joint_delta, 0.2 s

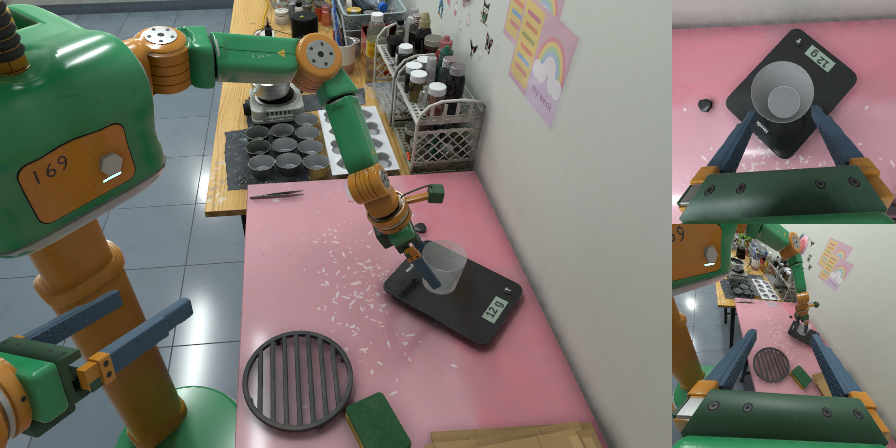R joints 62 48 -42 83 -46 90 -82, 355 -70 1153, -22 91 -36, 91 32 27, 80. L joints 79 61 -123 83 46 -45 -77, 416 405 854, 35 36 -86, 74 -67 2, 80. Torso joints 868. Camera 690 -183 1544, -47 56 -68, 77 64 0

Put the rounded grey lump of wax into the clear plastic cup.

R500500500501499499501500 L588608508658500394468500
